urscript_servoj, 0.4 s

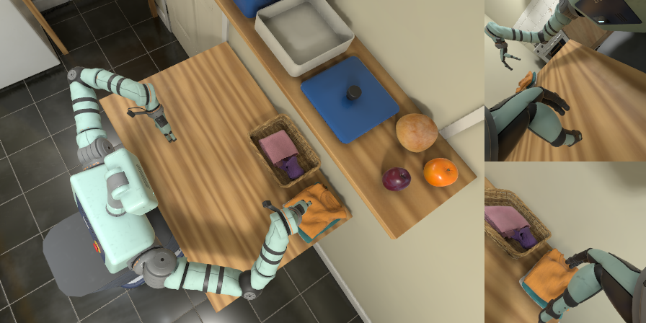R joints 83 64 -10 94 110 -136 80, 627 -317 202, 1 0 -100, 100 0 1, 81, tips 13 -10 103, 17 89 104, 4 89 105. L joints 44 96 1 135 147 -80 -1, 389 208 102, 0 0 -100, -17 99 0, 39, tips 12 -13 104, 18 -65 105, 3 -66 105. Torso joints 86. Base. Camera 322 -308 1221, 23 22 -95, 84 -54 8
servoj([1.4542, 1.1141, -0.1776, 1.6453, 1.9270, -2.3758, 1.3880]) # right
rq_move(0) # right
set_thumb([0.013, -0.010, 0.103]) # right
set_index([0.017, 0.089, 0.104]) # right
set_middle([0.004, 0.089, 0.105]) # right
servoj([0.7660, 1.6718, 0.0191, 2.3477, 2.5589, -1.3889, -0.0175]) # left
rq_move(130) # left
set_thumb([0.012, -0.013, 0.104]) # left
set_index([0.018, -0.065, 0.105]) # left
set_middle([0.003, -0.066, 0.105]) # left
set_torso([0.086])
set_base([0.000, 0.000, 0.0000])

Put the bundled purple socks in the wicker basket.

servoj([1.4427, 1.1346, -0.1693, 1.6476, 1.9439, -2.3743, 1.3817]) # right
set_middle([0.004, 0.090, 0.105]) # right
servoj([0.7683, 1.6722, 0.0170, 2.3484, 2.5583, -1.3891, -0.0164]) # left
rq_move(131) # left
